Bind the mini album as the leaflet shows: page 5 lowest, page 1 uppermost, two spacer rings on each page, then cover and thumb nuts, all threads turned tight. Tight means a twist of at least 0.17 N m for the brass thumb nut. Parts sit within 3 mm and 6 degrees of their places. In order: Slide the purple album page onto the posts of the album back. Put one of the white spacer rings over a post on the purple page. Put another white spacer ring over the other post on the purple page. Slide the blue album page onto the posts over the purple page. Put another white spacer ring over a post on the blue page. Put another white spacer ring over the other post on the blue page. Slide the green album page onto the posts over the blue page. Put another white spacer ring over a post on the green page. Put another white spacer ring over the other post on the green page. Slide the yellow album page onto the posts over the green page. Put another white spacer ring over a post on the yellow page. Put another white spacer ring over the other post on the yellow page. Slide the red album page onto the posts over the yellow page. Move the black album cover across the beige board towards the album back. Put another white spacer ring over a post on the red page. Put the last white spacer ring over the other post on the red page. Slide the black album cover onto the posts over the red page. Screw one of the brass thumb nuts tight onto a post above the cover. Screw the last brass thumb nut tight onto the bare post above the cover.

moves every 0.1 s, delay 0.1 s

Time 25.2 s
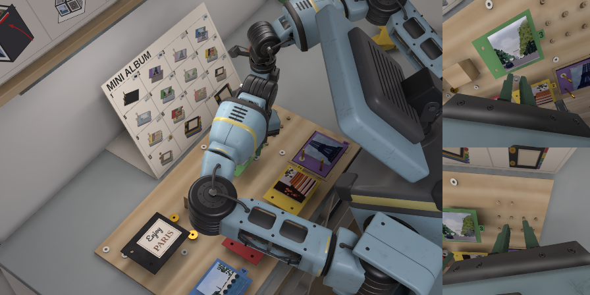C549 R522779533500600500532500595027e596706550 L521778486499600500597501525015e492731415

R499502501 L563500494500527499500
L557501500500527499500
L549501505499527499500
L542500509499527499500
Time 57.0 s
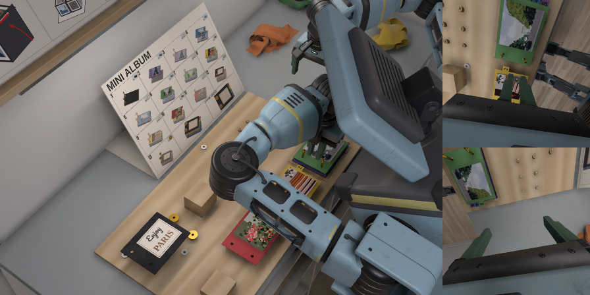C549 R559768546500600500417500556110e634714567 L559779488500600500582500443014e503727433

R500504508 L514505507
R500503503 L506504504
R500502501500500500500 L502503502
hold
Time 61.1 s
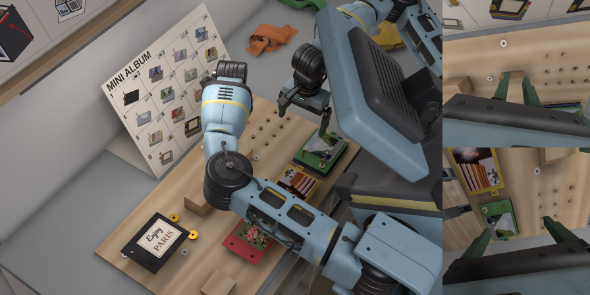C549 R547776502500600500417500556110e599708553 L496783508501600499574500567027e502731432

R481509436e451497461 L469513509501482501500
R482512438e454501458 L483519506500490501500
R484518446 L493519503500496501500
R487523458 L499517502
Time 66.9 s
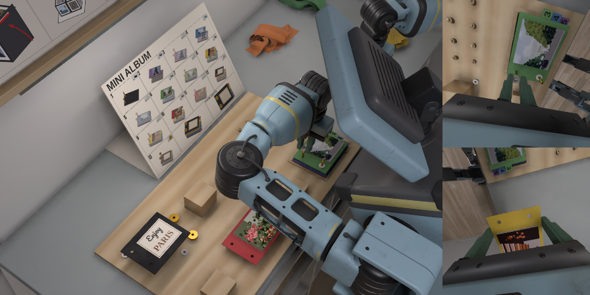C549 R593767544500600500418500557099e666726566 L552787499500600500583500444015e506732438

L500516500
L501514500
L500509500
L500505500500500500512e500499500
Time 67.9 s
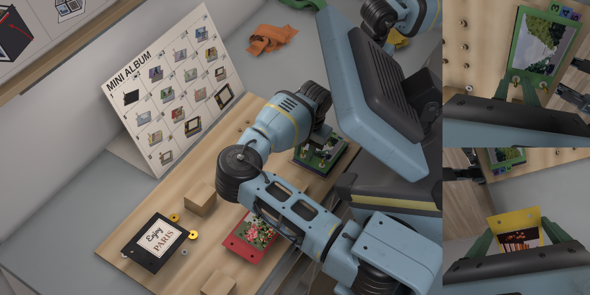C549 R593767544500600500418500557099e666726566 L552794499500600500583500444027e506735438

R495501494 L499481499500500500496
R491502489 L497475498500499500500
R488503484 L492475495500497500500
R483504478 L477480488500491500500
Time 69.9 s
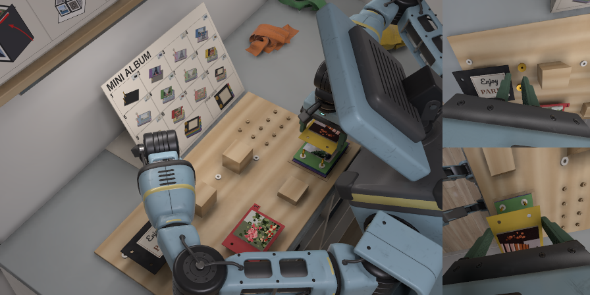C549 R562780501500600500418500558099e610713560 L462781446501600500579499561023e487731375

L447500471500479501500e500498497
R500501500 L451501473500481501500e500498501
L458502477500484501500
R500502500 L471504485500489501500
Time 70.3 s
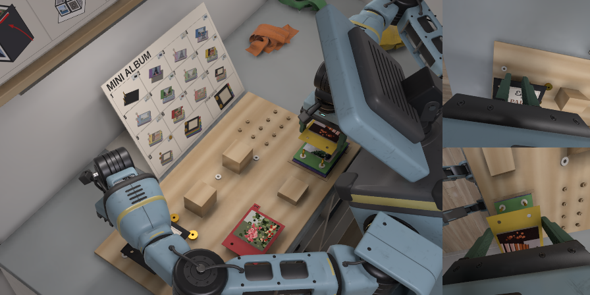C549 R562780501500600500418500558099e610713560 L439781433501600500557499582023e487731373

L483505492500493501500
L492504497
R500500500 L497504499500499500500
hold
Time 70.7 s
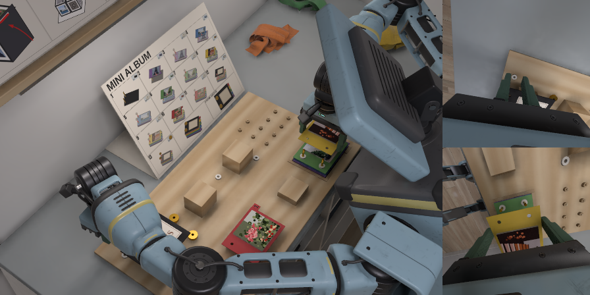C549 R562781501500600500418500558099e609713560 L433784429500600501549499587023e487732375

hold
hold
hold
R497506496501499500500 L508501496
R494512492 L515503492
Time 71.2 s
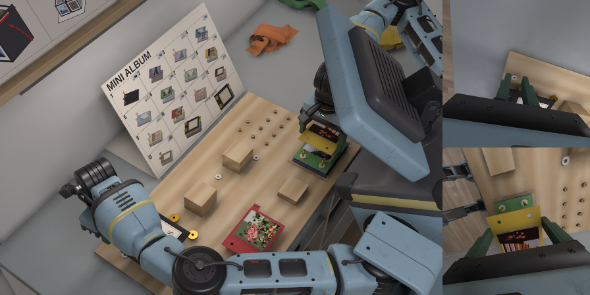C549 R561781500500600500418500558099e608714560 L433784429500600500549499587023e487733373

R495515493501500500500 L514509493
R497516497501500500500 L509515496
R499515500 L504523499499500500500
R500513500 L501527500
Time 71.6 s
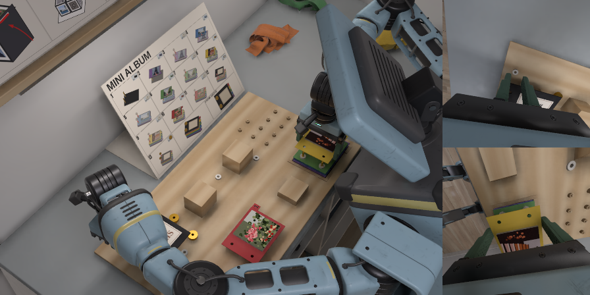C549 R560787498500600502418499557099e604716559 L438788427500600500549499587023e488735368

R500514500 L500525500
R500515500 L500519500
R500511500 L500512500
R501507500 L500505500
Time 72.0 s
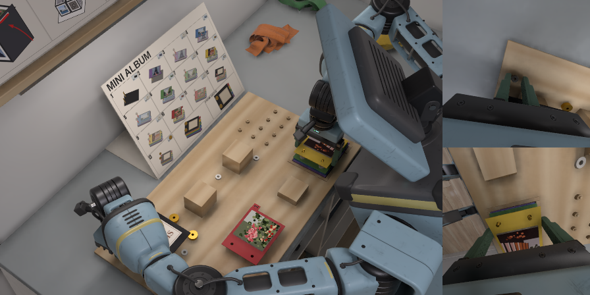C549 R560793498500600501418499557100e603720559 L438798427500600500549500587023e488739369

L500502500
R500501500
L500500500500500500487
hold
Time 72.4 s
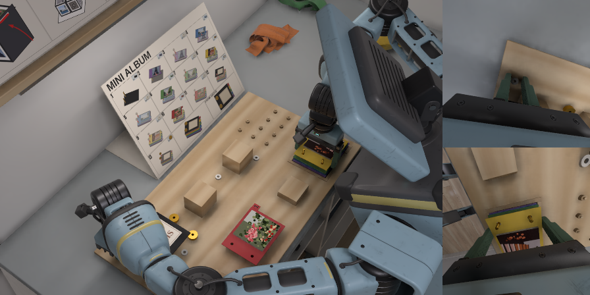C549 R560795498500600502418499557099e602721559 L438800427500600500549500587023e488740368

hold
hold
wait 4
R500500500500500500511 L499497502
R500499500 L498494504
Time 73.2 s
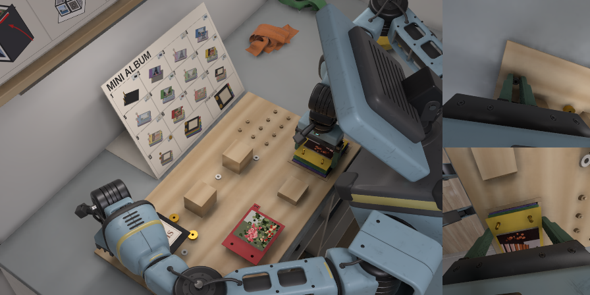C549 R560795498500600502418499557099e602721559 L438799427500600499549500587015e488740369

R500492500 L498488503e500492502
R500484500500500500460e504488499 L500480501e500488500
R498473501500501500460e506481498 L501469500
R493466503500502501460 L502463501
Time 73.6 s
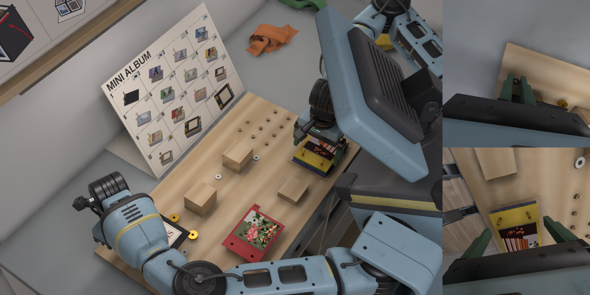C549 R559788498500600502418499557095e604716559 L438790428500600500549500587015e487735370

R481470510500506500460 L511467506500504500500
R467478518499510500460 L524475512500509500500
R456487523499513500461 L538484518500514500500
R450494525500514500500e482500490 L549491524500518499500
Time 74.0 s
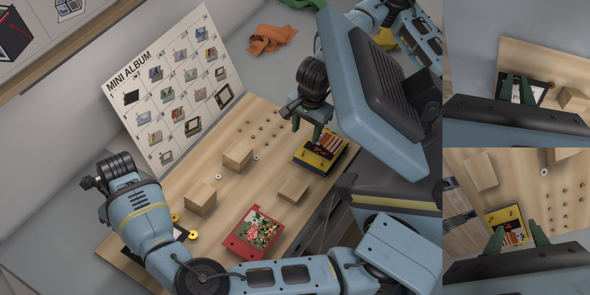C549 R549778503500600501425499566044e604713558 L445779432500600500557500582015e488731369

R448499526500515500500e477502487 L554498526500520499500e500496502
R450501526500515501500e476506487 L556500527500521499500e500496506
R457503523500513501500e479507488 L557500527500521499500e499497511
R466504518500510501500 L556501527500521499500e498497518
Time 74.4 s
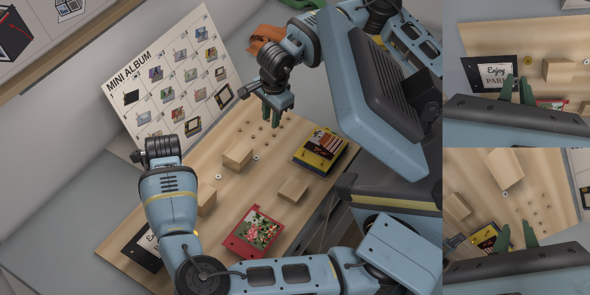C549 R526777514500600500441500581027e595714552 L469778444500600500579500561015e488730369

R478505512500507501500 L556501527500521499500
R487505507501504501500 L556500527500521499500
R494505503 L556500527500520500500
R497504501 L555500527500520500500e500495534
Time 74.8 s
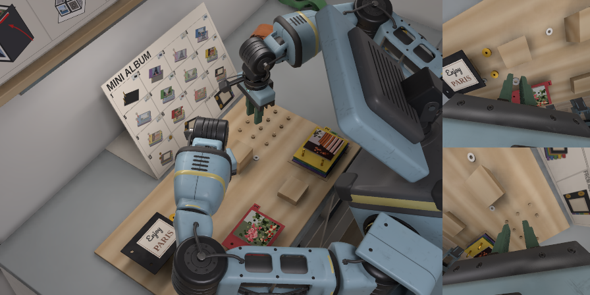C549 R517779518500600500449500586027e589717549 L493778456500600500595500533015e487729378

R499502501500500500500 L555501527500521499500
L556500527500521499500
L556500526500520499500
L555500527500520499500e512495547
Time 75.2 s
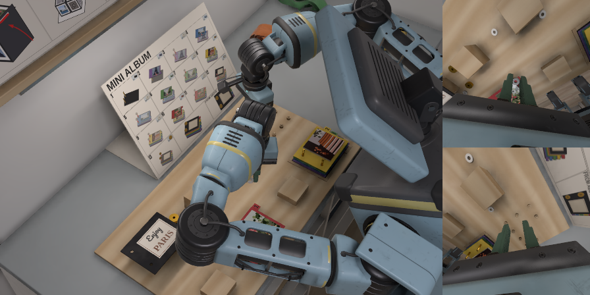C549 R517780519500600500449500586027e588718548 L518778469500600499600500501015e488727396

L555500527500521500500
L556500527501521500500
L556501526501520499500
L554501526500520500500
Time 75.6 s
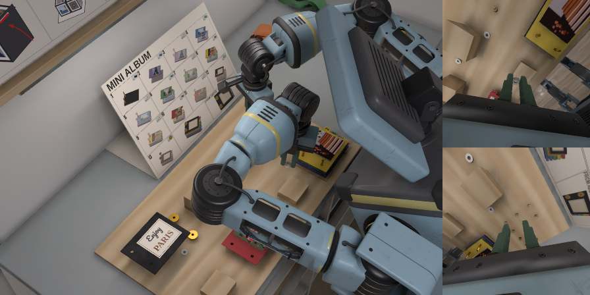C549 R517780519500600500449500586027e588717548 L542778481500600500595500470015e494726418

L549502524500518500500e529497543
L541503520500515500500
L528503513501510499500
L516502508501506499500
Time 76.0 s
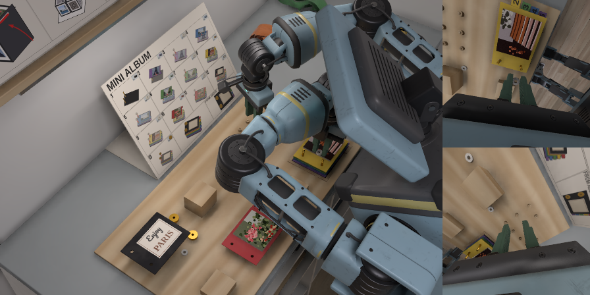C549 R517780519500600500449500586027e588717548 L562779491500600499585500447015e506725437

L507502504500503500500
L503503501
L501503500500500500500
L500502500
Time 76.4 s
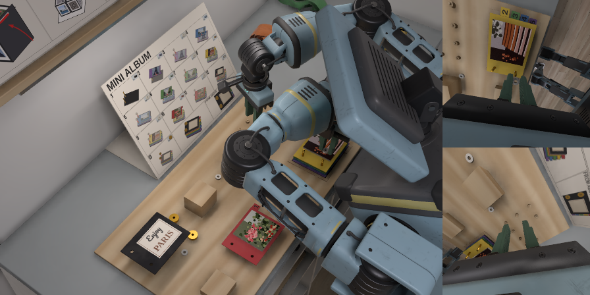C549 R517780519500600500449500586027e588717548 L565780493500600500583500444015e509726440

hold
hold
L500501500
hold
hold
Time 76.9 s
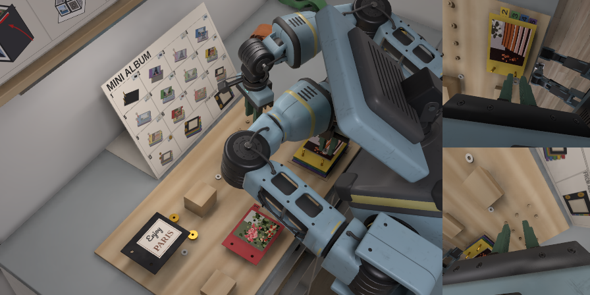C549 R517780519500600500449500586027e588717548 L565781493500600500583500444015e509727440

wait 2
L499507498
L498513497
L498514498
L499513499
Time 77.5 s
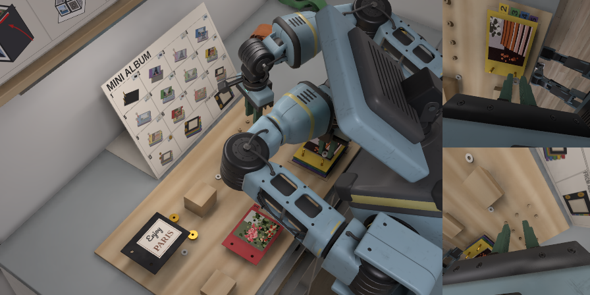C549 R517780519500600500449500586027e588717548 L565783492500600500583500444015e508729440

L500513500
L500513500
L500513500
L500512500
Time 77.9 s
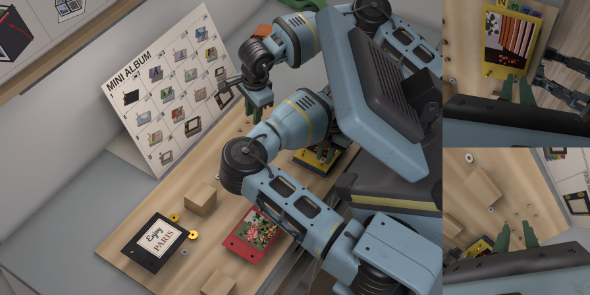C549 R517780519500600500449500586027e588717548 L564789492500600500583500444015e508732440

L500510500
L500505500
hold
hold
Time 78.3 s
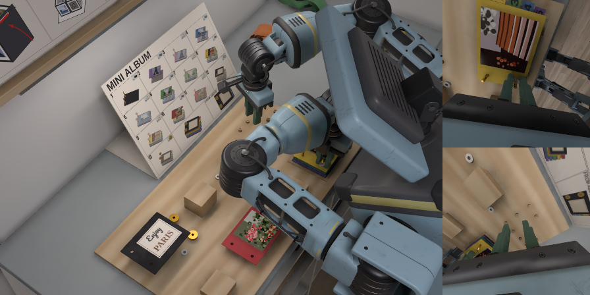C549 R517780519500600500449500586027e588717548 L564793492500600500583500444014e508734440

hold
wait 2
R498500496500499500500 L500500500500501500513
R495501492500498500500 L500499500
R490502486500495500500 L500492499
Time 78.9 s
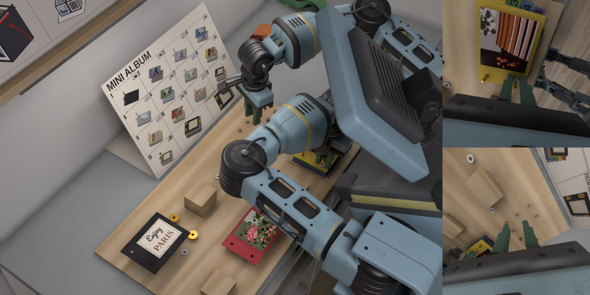C549 R516780517500600500448500585027e587718547 L564793492500600500582500443027e508734440

R486502481500493500500 L497485497e497489496
R482502474500491500500 L488482487e489486486
R479503469500489500500 L478483475500499500540
R476503467500488500500 L466488463500499500540
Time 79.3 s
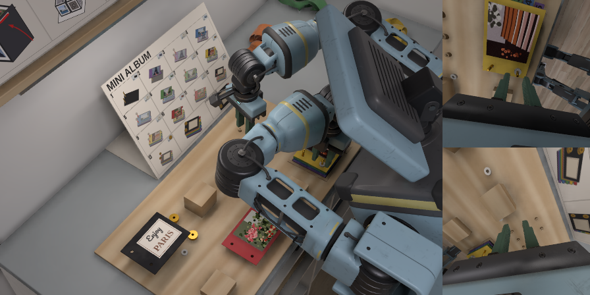C549 R510781508500600500438500579027e581719542 L561787488500600500582500443034e506730437

R476505466500487500500 L458495455500500500540
R475505466500487500500 L456498451500500500540
R477507467500488500500 L456500450499500500540e472502434
R480508471500490500500 L456500451e478500430
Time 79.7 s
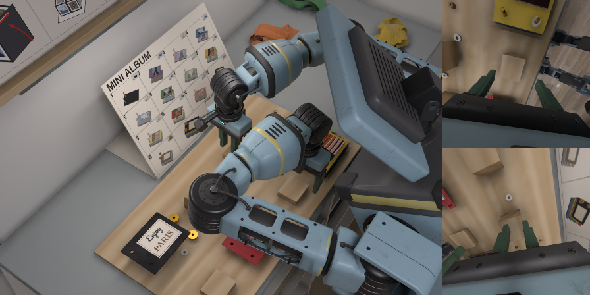C549 R500783492501600500424501565027e571722528 L543784467500600501583501444091e492730415

R484510477500492501500 L456500451e485502427
R490513486500495501500 L456500451e492506425
R495516493500497500500 L457502452e499507424
R498515498 L461504457499500500500e506506434
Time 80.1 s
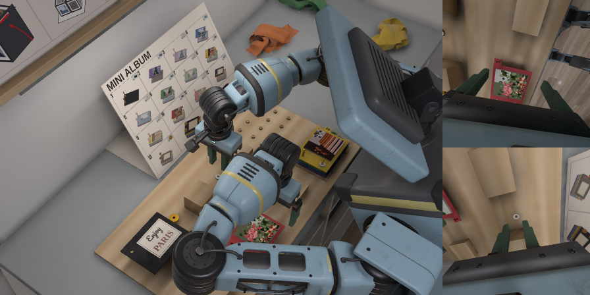C549 R494788484500600500418500557027e564727517 L525785445500600501583501444110e486731382

R499514500 L468507465
R500510501 L479509477499500500500
R500506501 L488508488
R500504501 L495507495
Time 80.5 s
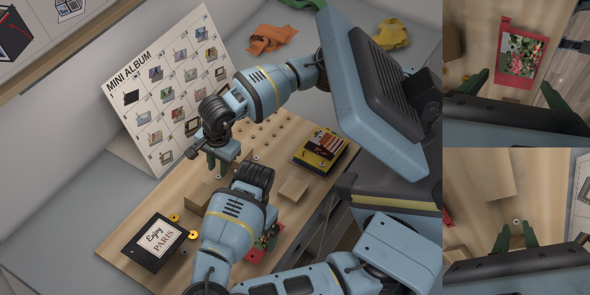C549 R494793483500600500417500556027e564730516 L513788432500600500582500443110e490734359

R500503500 L498505498
hold
hold
hold
R501506501 L500507500
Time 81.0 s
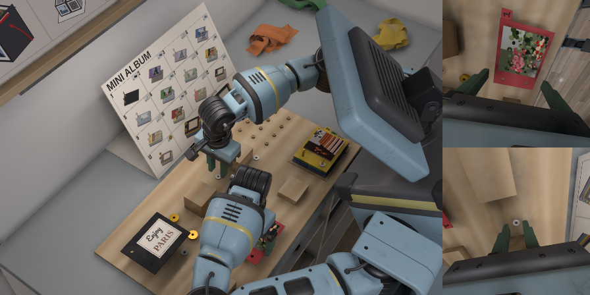C549 R494795483500600500417500556027e564730516 L512789431500600500582500443110e491736357

R501512501 L500513500500499500500
R500513500 L500514500
R500511499 L501512500
R500507500 L501508500
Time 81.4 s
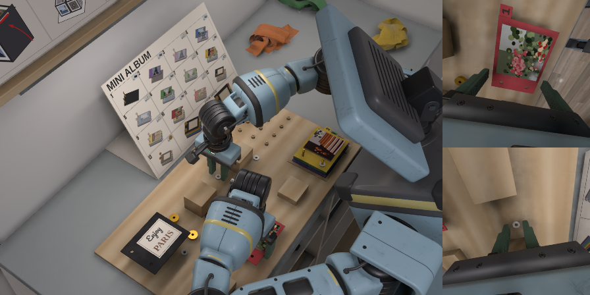C549 R494798483500600500417500556027e564732516 L512794431500600500583500444110e491738357

R500504500 L500505500
hold
hold
R500500500500500500483 L500500500500500500485
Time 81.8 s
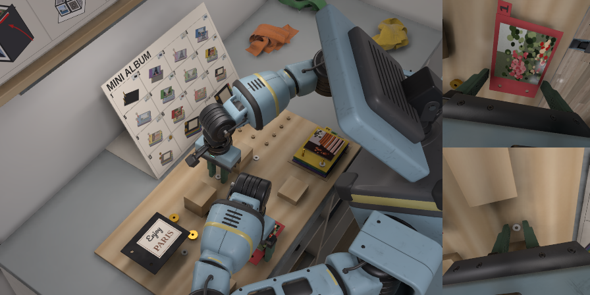C549 R494801483500600500417500556027e563734516 L512796431500600500583500444110e491739357

hold
hold
hold
hold
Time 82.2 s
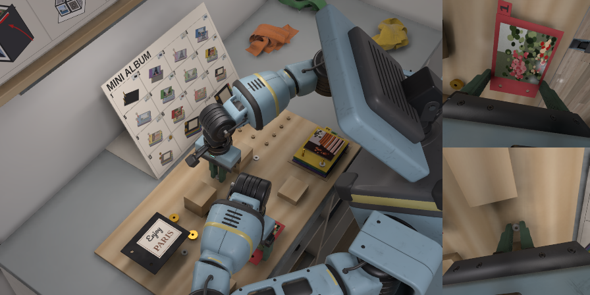C549 R494801483500600500417500556015e563734516 L512796431500600500583500444099e491739357

hold
R500492500
R500482500
R500470500
R502463500
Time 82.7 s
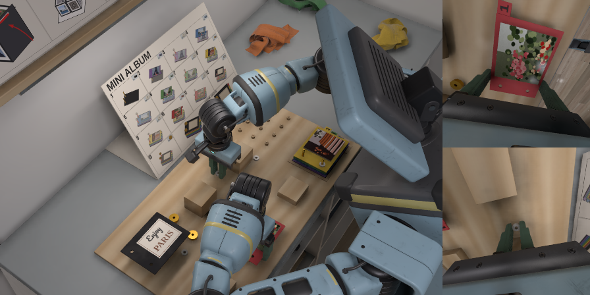C549 R494793483500600500417500556015e564730516 L512796431500600500583500444099e491739357

R510464502
R520471505
R535480509e520478532
R547489511
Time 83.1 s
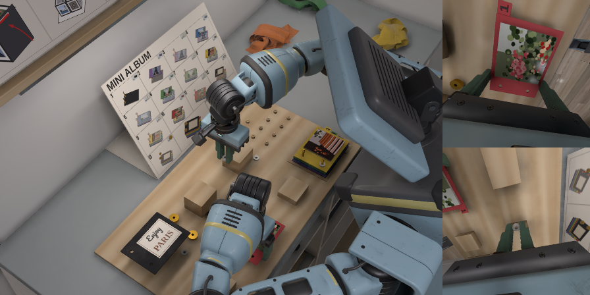C549 R500781485500600500417500556015e567723521 L512796431500600500583500444099e491739357

R555495513
R560498514
R562500515
R562501515
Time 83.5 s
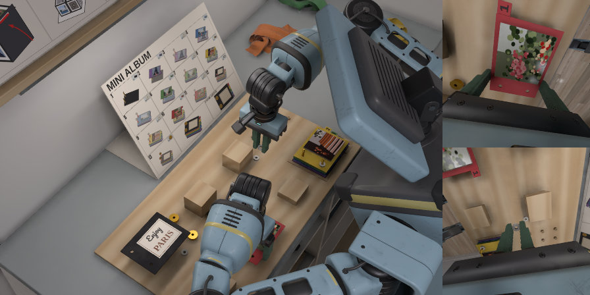C549 R525778492499600500417499556015e581716540 L512796431500600500583500444099e491739357

R556503513e539494529
R547504511e533494521
R534504507e524499515
R521504505
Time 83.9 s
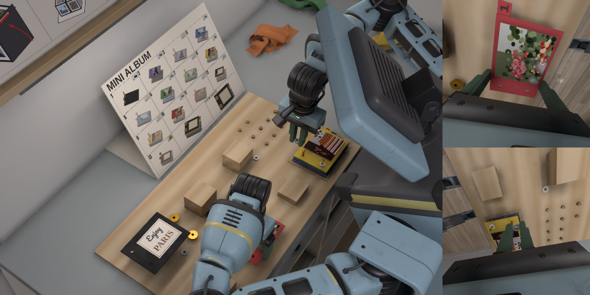C549 R547779498499600500417499556015e598713554 L512796431500600500583500444099e491739357

R510504503
R503503501
R501502500
R500502500
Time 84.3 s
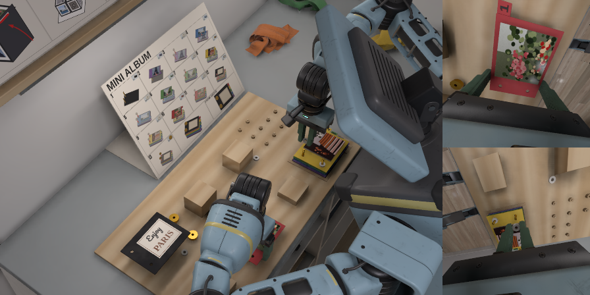C549 R551781499500600500417500556015e602714557 L512796431500600500583500444099e491739357

hold
R500501500
hold
R500501500
hold
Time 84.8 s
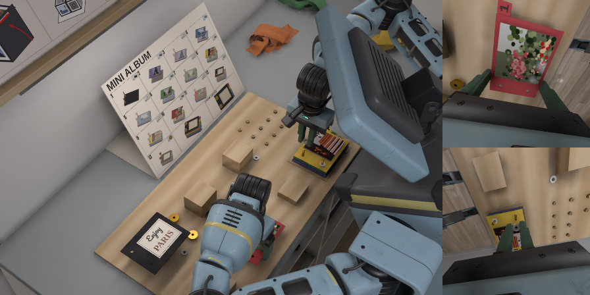C549 R551781499500600500417500556015e602714557 L512796431500600500583500444099e491739357

hold
hold
R499506498
R498513497
R498514498
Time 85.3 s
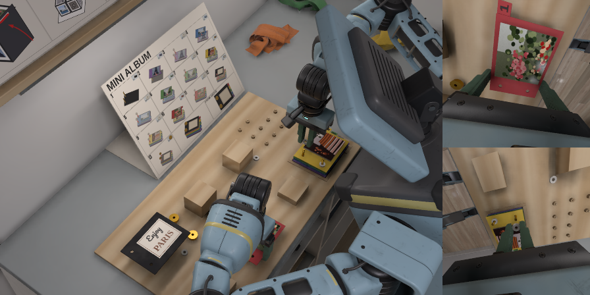C549 R551782498500600500417500556015e601715557 L512796431500600500583500444099e491739357

R499513499
R500513500
R500512500
R500512500
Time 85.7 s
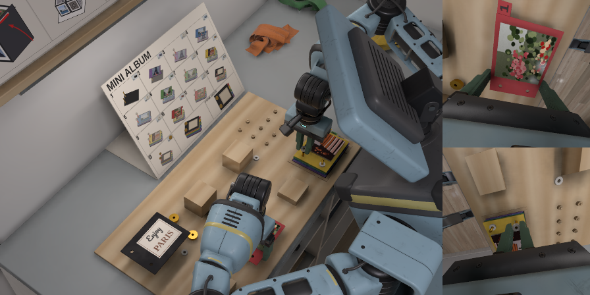C549 R551789498500600500417500556015e599718556 L512796431500600500583500444099e491739357

R500512500
R500509500
R500505500
hold
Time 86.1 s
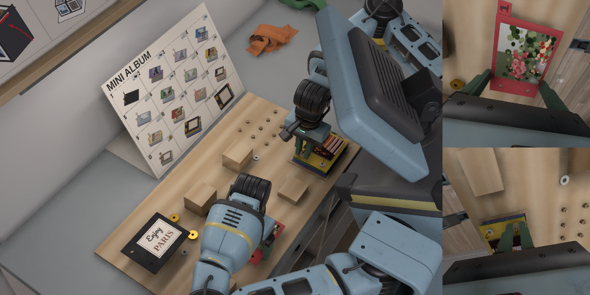C549 R551793498500600500417500556015e598721557 L512796431500600500583500444099e491739357

hold
hold
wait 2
R500500500500500500512 L500491500
R500499500 L501481502e499489500
